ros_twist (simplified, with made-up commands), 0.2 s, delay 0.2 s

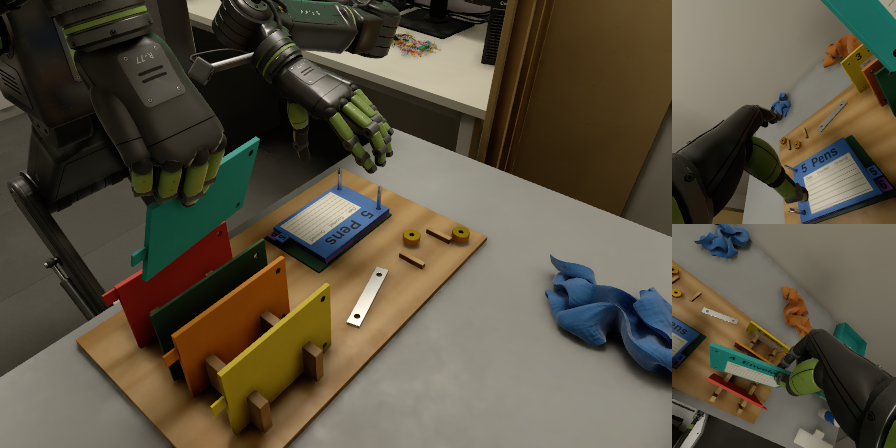R 522 -182 1048, -31 0 -95, 95 2 -31, 0, tips 15 38 124, 17 54 126, 6 45 63, -10 43 55, -22 42 51. L 480 78 937, 30 12 -95, -95 0 -30, 96, tips 16 18 119, 21 -111 122, 4 -113 121, -13 -114 118, -28 -111 98. Base. Camera 870 -370 1314, -51 58 -64, 75 66 -1

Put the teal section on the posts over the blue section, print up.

right_twist: {linear: {x: 0.059, y: 0.206, z: 0.004}, angular: {x: -0.01, y: 0.14, z: 0.00}}
right_gripper: {position: 0.000}
right_thumb: {thumb_x: 0.000, thumb_y: 0.000, thumb_z: 0.000}
right_index: {index_x: 0.000, index_y: 0.000, index_z: 0.000}
right_middle: {middle_x: 0.000, middle_y: 0.000, middle_z: 0.000}
right_ring: {ring_x: 0.000, ring_y: 0.000, ring_z: 0.000}
right_little: {little_x: 0.000, little_y: 0.000, little_z: 0.000}
left_twist: {linear: {x: 0.040, y: -0.019, z: 0.125}, angular: {x: -0.15, y: -0.96, z: 0.03}}
left_gripper: {position: 0.096}
left_thumb: {thumb_x: 0.000, thumb_y: 0.000, thumb_z: 0.000}
left_index: {index_x: 0.000, index_y: 0.000, index_z: 0.000}
left_middle: {middle_x: 0.000, middle_y: 0.000, middle_z: 0.000}
left_ring: {ring_x: 0.000, ring_y: 0.000, ring_z: 0.000}
left_little: {little_x: 0.000, little_y: 0.000, little_z: 0.000}
cmd_vel: {linear: {x: 0.000, y: 0.000}, angular: {z: 0.00}}
